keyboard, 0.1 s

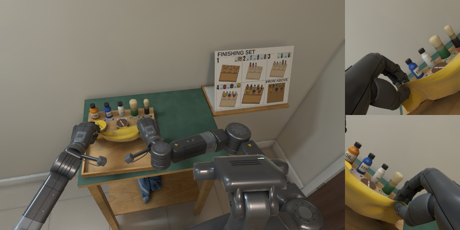R -92 734 557, -21 81 54, -28 -58 76, 0, tips 16 39 122, 23 53 125, 6 51 123, -10 43 56, -22 42 51. L -273 733 530, 3 81 58, -4 58 -81, 0, tips 17 -41 123, 23 -55 125, 6 -54 124, -10 -43 56, -22 -42 51. Base. Camera 842, 4 75 66, 100 -5 0

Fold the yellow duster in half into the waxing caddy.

R> f2 s3 L> f2 s3
